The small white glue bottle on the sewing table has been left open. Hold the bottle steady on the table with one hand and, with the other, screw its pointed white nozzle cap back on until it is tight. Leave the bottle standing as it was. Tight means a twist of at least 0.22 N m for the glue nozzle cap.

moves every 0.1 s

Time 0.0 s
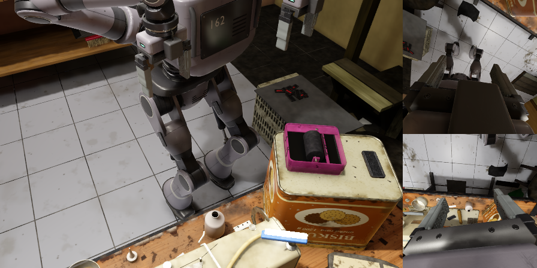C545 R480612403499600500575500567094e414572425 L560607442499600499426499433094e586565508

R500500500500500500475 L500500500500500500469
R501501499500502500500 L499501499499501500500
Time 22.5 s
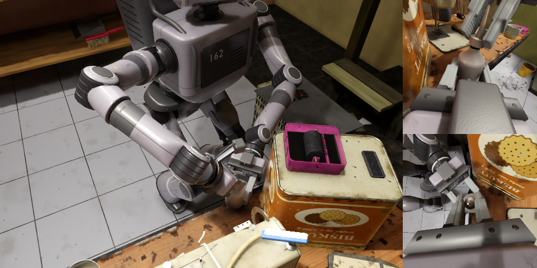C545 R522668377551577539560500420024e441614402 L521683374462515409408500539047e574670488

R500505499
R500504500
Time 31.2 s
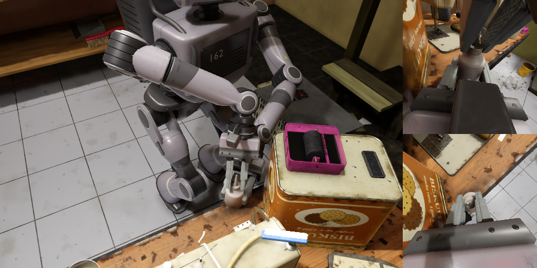C545 R521670374492585447401500515024e459597410 L521683374461515409408500539047e574670488

hold
hold
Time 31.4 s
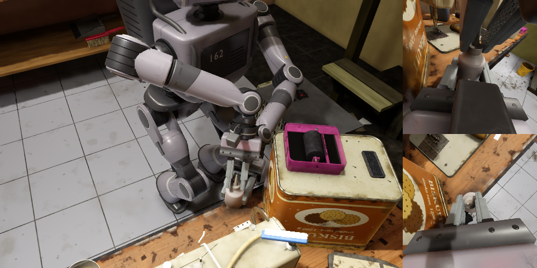C545 R521670374489584448402500520024e460598409 L521683374460515409408500540047e575669488

hold
hold
L501501499501498500516
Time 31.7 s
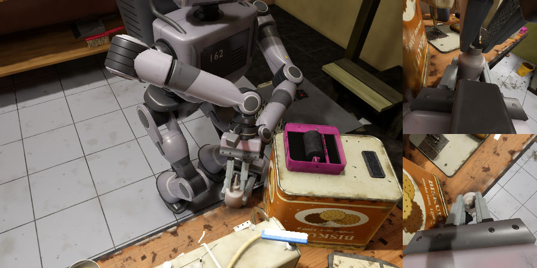C545 R521670374489585448402500521024e460598409 L521683374460515410408500540047e575669488

hold
hold
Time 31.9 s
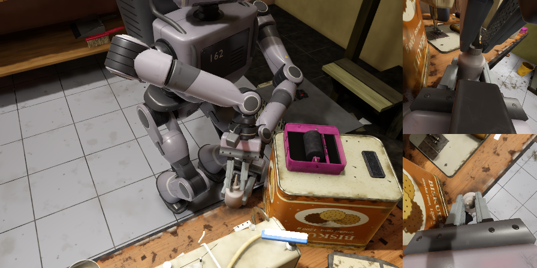C545 R521670374489585448402500521024e460598409 L521683374460515410408500540047e575669488

hold
R500501499500502500500
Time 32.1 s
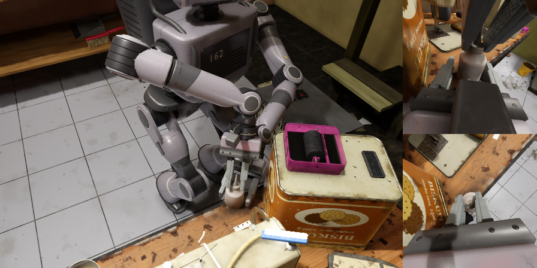C545 R521670374488585448403500522024e460598409 L521684374461516409408500539063e575670488

hold
R500501500 L501499501
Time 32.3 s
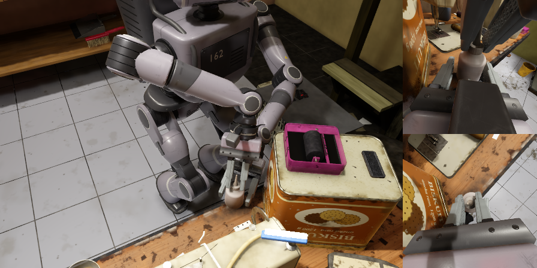C545 R521670374488585448403500523024e460598409 L521684374462516409408500539063e574670488

L502499504
R500501499 L504498509
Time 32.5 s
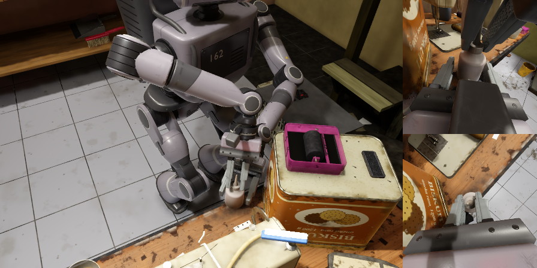C545 R521670374488585448403500523024e460598409 L521683375462516409408500539063e575670489

R499499497e496503497 L507497516e514514513
R496497494e492507495 L510497522e518520518
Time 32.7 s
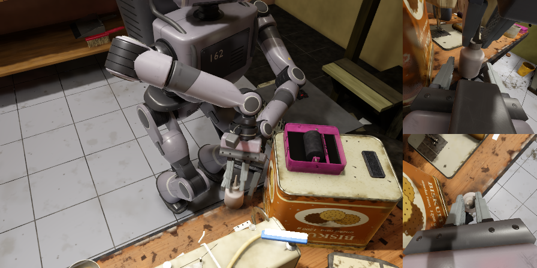C545 R520670374488585448403500523024e460599409 L523683378462516409408500539063e578673491

R493496488e488511493 L512496526e521518520
R490497483e484515490 L512495528
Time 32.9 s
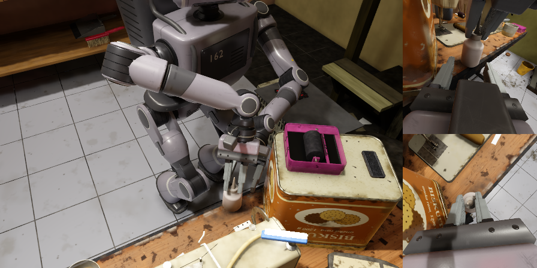C545 R518669370488585448403500523024e457601407 L526682385462516409408500539063e583677496

R485499477e482515491 L512495526
R483500474e483512494 L509496522
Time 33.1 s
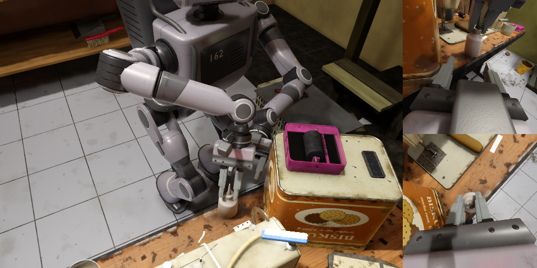C545 R515669365488585449403500523024e453604405 L528681391462516409408500539063e588679500

R483500473 L506497515
R484500474 L504499509
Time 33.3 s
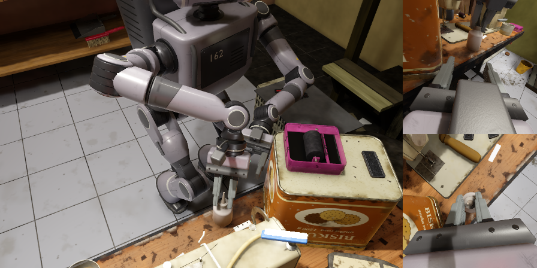C545 R511669359488585449403500523024e450606404 L530680394462516409408500539063e590680503

R486500478
R490501484
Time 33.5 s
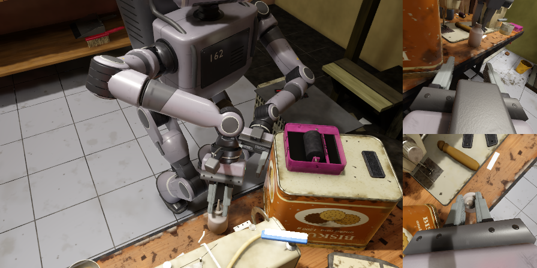C545 R508670355488585449403500523024e448607404 L530680394462516409408500539063e591681504

R494503490
R497504495
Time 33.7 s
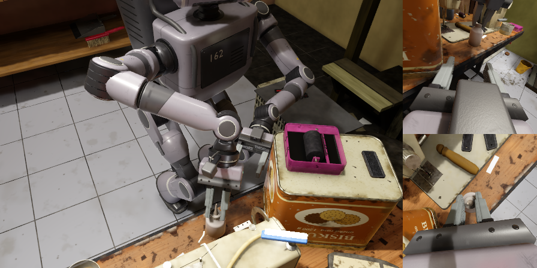C545 R507670353488585448403500523024e447608404 L530680394462516409408500539063e591681504

hold
hold
R499501500500500500523
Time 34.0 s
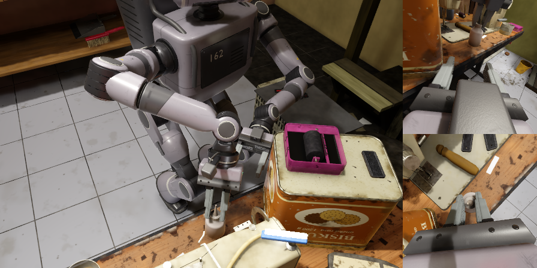C545 R507670353488585448403500523024e447608404 L530680394462516409408500539063e591681503

hold
hold
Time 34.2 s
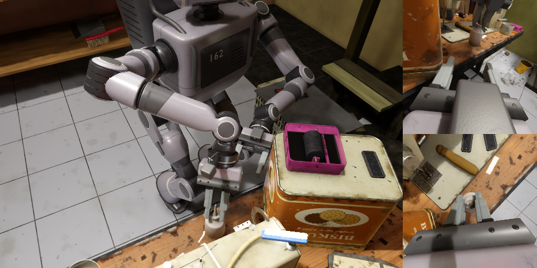C545 R507670353488585448403500523024e447608404 L530680394462516409408500539063e591681503

hold
hold
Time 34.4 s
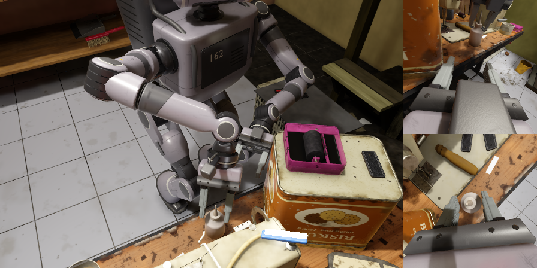C545 R507671353488585448403500523047e447608404 L530680394462516409408500539063e591681503

R501496500
R501492500
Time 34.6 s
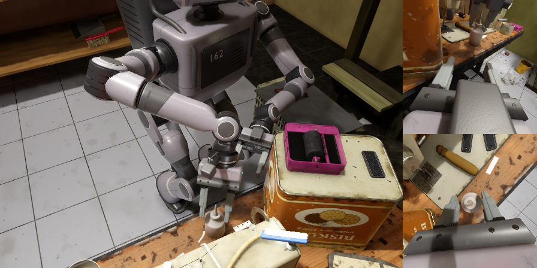C545 R507670353488585448403500523047e447608404 L530680394462516409408500539063e591681503

R500483501
R499474502
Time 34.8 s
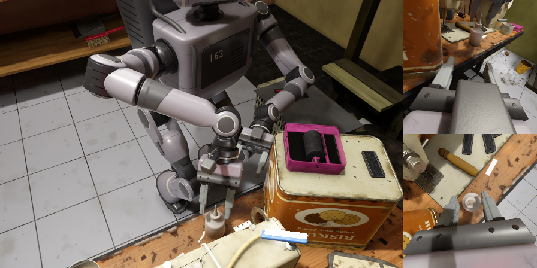C545 R507665353488585448403500523047e447607404 L530680394462516409408500539063e591681503

R497468510
R494466520e487491508
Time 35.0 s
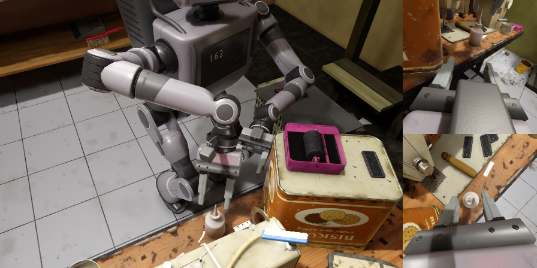C545 R506658356488585448403500523047e445604406 L530680394462516409408500539063e591681503

R492470525
R492477525
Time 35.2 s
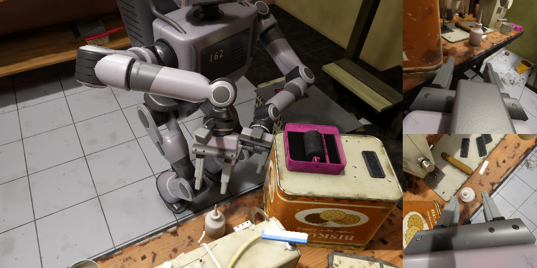C545 R505653360488585448403500523047e442603408 L530680394462516409408500539063e591681503

R494485519
R496491512
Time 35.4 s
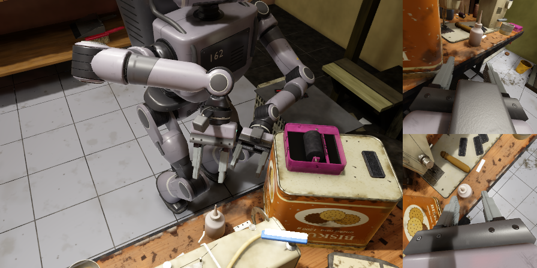C545 R503649365488585448403500522047e439601409 L530680394462516409408500539063e591681503

R498496506 L500500500
hold
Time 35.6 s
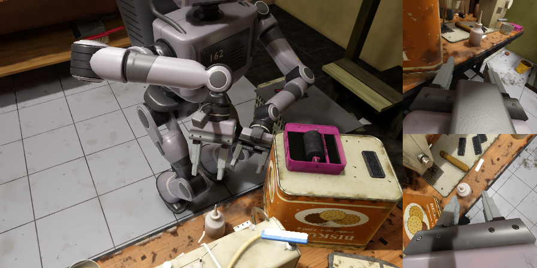C545 R503648366488585448403500523047e439601410 L530680394462516409408500539063e591681503

R500500500
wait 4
R501500501
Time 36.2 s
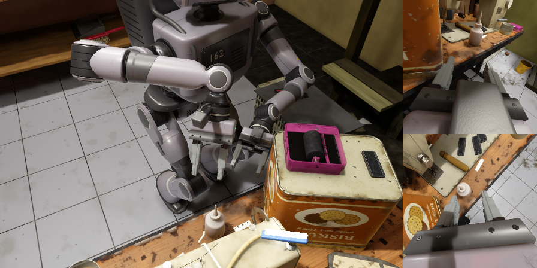C545 R503648366488585448403500523047e439601410 L530680394462516409408500539063e591681504

hold
hold
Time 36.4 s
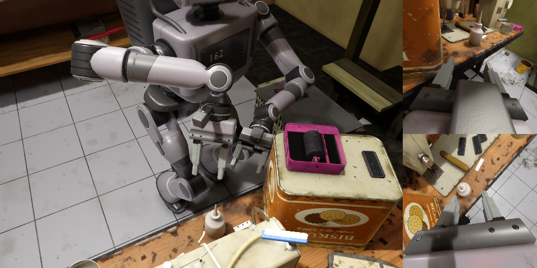C545 R503648367488585448403500523047e439601410 L530680394462516409408500539063e591681504

hold
hold
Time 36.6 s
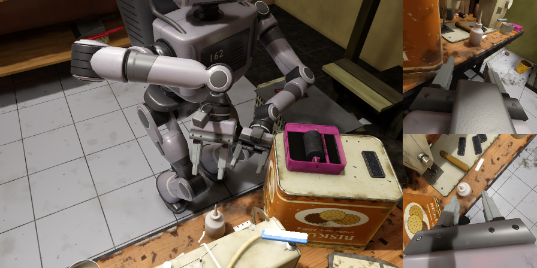C545 R503648367488585448403500523047e439601410 L530680394462516409408500539063e591681504

hold
hold
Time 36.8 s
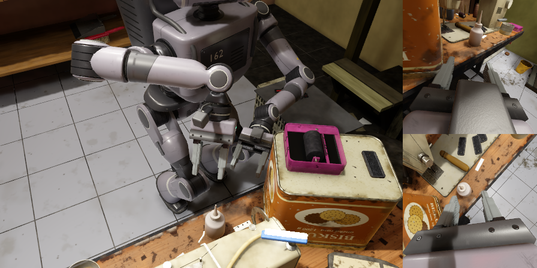C545 R503648367488585448403500523047e439601410 L530680394462516409408500539063e591681504

hold
hold
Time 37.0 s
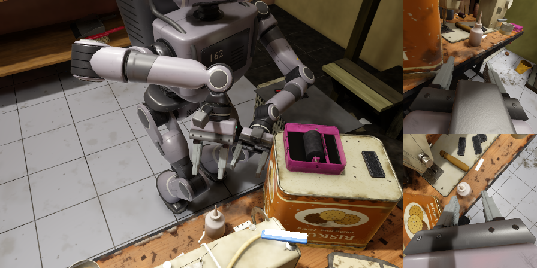C545 R503648367488585448403500523047e439601410 L530680394462516409408500539063e591681504

done
